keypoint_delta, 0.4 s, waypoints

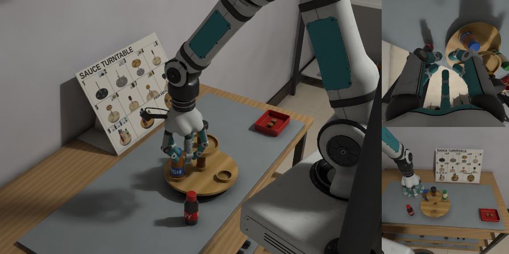R -16 743 1001, 0 100 0, 84 0 54, 34, tips 0 -25 147, 23 -8 147, 15 20 147, -14 20 147, -24 -7 146. Base. Camera 931, 0 55 84, 100 0 0

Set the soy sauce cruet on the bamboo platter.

R521532430506501499494501500i500500500m500500500r500500500l500500500 B500500500
